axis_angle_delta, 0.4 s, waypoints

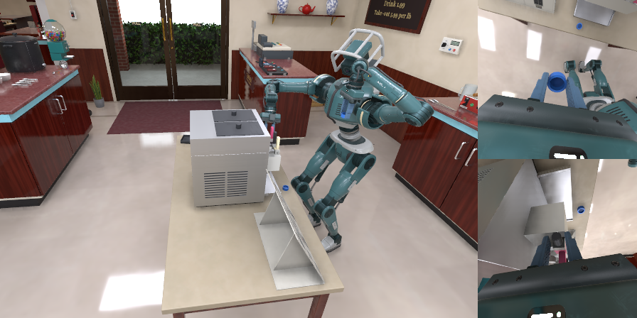R 521 -41 264, 24 46 -85, -96 25 -14, 29. L 341 298 496, 5 -2 -100, -26 -97 1, 34. Base. Camera 1251 1160 944, -36 -78 -52, -92 40 3

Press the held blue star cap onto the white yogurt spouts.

right position: -1.2 -2.8 0.0; rotation: 0.60 0.53 0.59 0.9
left position: 2.0 -3.0 -4.0; rotation: 0.01 0.02 -1.00 5.2; gripper: 0.0
base: 0.0 0.0 0.0
